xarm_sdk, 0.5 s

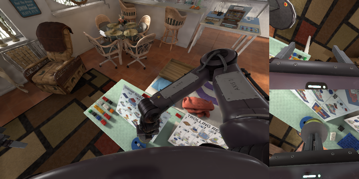R 244 -101 240, 0 0 -100, -5 -100 0, 5. L 277 533 357, 0 0 -100, 34 94 0, 110. Base. Camera 117 -19 855, 61 -9 -79, -15 -99 -1
right.set_servo_cartesian([244.4, -101.3, 239.7, 179.9, 0.1, -2.9])
right.set_gripper_position(40)
left.set_servo_cartesian([276.8, 533.1, 356.7, -179.9, 0.0, 160.2])
left.set_gripper_position(850)
base.move(0.0, 0.0, 0.0)

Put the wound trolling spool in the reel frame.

right.set_servo_cartesian([241.9, -104.1, 240.7, 180.1, 0.0, -2.9])
right.set_gripper_position(0)
left.set_servo_cartesian([274.1, 530.4, 358.9, -180.2, 0.0, 160.2])
base.move(-50.2, -52.5, -1.7)
